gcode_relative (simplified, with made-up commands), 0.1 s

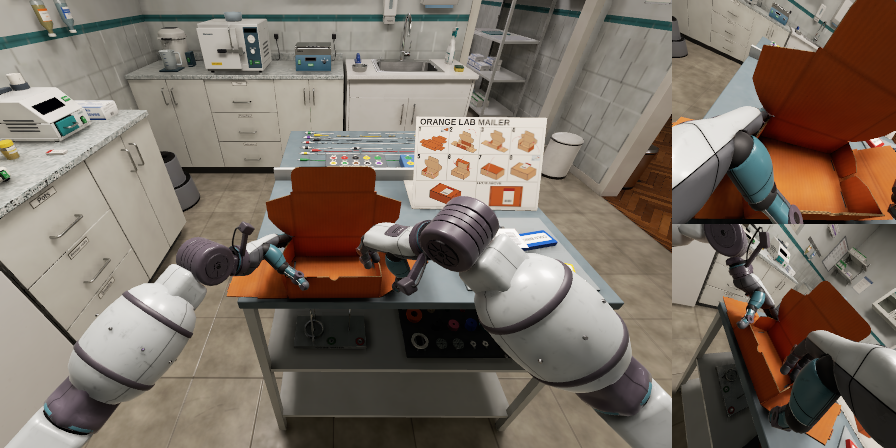R 657 -102 969, 20 -7 -98, 78 62 11, 59, tips 21 18 153, 30 97 154, 6 98 154. L 746 78 900, 1 -83 -55, -96 -17 24, 119, tips 22 39 135, 30 -155 135, 7 -154 138. Base. Head 0 38. Camera 200 0 1457, 79 0 -62, 0 -100 0

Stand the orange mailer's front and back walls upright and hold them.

T1 G91 G1 X-4.9 Y-18.6 Z-1.6 A-1.8 B-3.7 C6.9 S68.9
T2 M100 (thumb) -0.5 -1.2 0.6
